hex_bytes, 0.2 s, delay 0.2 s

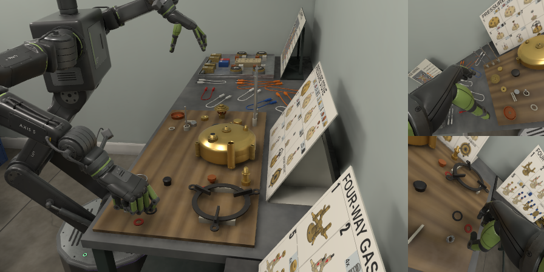R -196 557 677, 0 100 0, 98 0 -20, 22, tips 17 21 106, 17 73 108, 6 44 74, -10 40 66, -21 39 60. L -78 312 1299, 0 100 0, -100 0 -1, 96, tips 15 12 123, 21 -106 124, 4 -106 125, -13 -107 122, -28 -104 102. Base. Camera 601, -3 46 89, 100 5 0

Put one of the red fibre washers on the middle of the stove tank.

7FB80280B800800800C57800800800800800800800800800800800800800800800800800800800800800000800800800800800800800800800800800800800800800800800800
